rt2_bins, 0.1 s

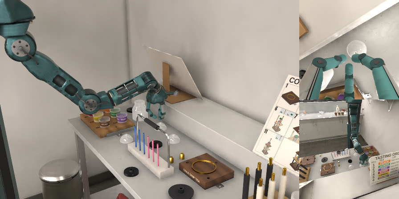R 614 193 63, 7 19 -98, -60 -77 -19, 14, tips 0 -15 152, 13 8 153, -13 8 153. Base. Camera 368 -1299 736, 13 92 -36, 99 -15 -3

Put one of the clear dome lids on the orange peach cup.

0 128 129 124 128 127 127 232 128 128 128 128 128 128 128 128 128 128 128 128
